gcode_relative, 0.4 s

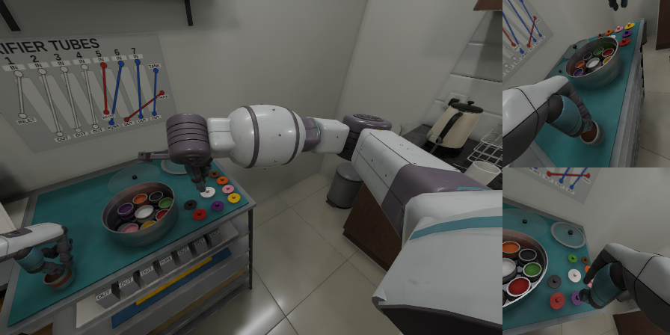R 643 -227 1001, 0 0 -100, 81 -59 -1, 5, tips 21 40 153, 24 76 155, 9 55 93. L 697 164 910, -3 3 -100, -63 77 4, 0, tips 21 -46 153, 25 -63 154, 8 -54 89. Base. Camera 196 -55 1422, 60 -50 -62, -64 -77 0

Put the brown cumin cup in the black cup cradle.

T1 G91 G1 X0.0 Y0.0 Z0.0 A0.0 B0.0 C0.0 S6.6
T2 G91 G1 X16.7 Y-42.1 Z63.6 A-0.1 B-0.1 C-1.9 S0.0
T2 M100 (middle) 0.0 -0.1 -4.6
